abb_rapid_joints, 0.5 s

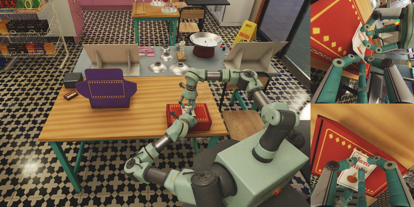R joints 101 22 -100 79 -112 102 -40, 573 -106 100, 2 1 -100, -43 -90 -2, 29, tips 0 -22 146, 19 12 147, -22 10 147. L joints 55 27 -62 128 -164 72 30, 485 -65 110, 51 -73 -45, 47 -20 86, 11, tips 0 14 147, 11 -7 146, -12 -7 147. Torso joints 247. Base. Camera -156 534 985, 65 -36 -67, -48 -88 1
T_ROB_R: MoveAbsJ [100.6,21.7,-99.8,79.2,-112.1,102.4,-40.0], vmax, fine, tool0;
T_ROB_R: g_MoveTo 29.4;
T_ROB_R: Set_thumb [0.0,-21.9,146.5];
T_ROB_R: Set_index [19.3,11.5,146.7];
T_ROB_R: Set_middle [-21.6,9.9,146.9];
T_ROB_L: MoveAbsJ [54.9,27.3,-62.4,127.6,-164.5,72.1,30.1], vmax, fine, tool0;
T_ROB_L: g_MoveTo 10.8;
T_ROB_L: Set_thumb [0.0,13.7,146.6];
T_ROB_L: Set_index [11.3,-6.6,146.0];
T_ROB_L: Set_middle [-11.5,-6.7,146.6];
Set_torso [246.8];
Set_base [0.0,0.0,0.0];

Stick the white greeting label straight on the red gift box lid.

T_ROB_R: MoveAbsJ [100.0,21.9,-99.9,79.5,-112.5,101.7,-39.7], vmax, fine, tool0;
T_ROB_R: g_MoveTo 33.2;
T_ROB_R: Set_thumb [0.0,-22.4,146.2];
T_ROB_R: Set_index [22.4,11.6,147.7];
T_ROB_R: Set_middle [-19.3,18.0,148.9];
T_ROB_L: MoveAbsJ [54.8,27.0,-62.5,127.1,-164.5,71.9,30.0], vmax, fine, tool0;
T_ROB_L: g_MoveTo 11.8;
T_ROB_L: Set_thumb [0.0,14.2,146.6];
T_ROB_L: Set_index [11.4,-6.8,145.9];
T_ROB_L: Set_middle [-11.8,-7.3,146.8];
Set_base [0.0,-0.1,0.0];
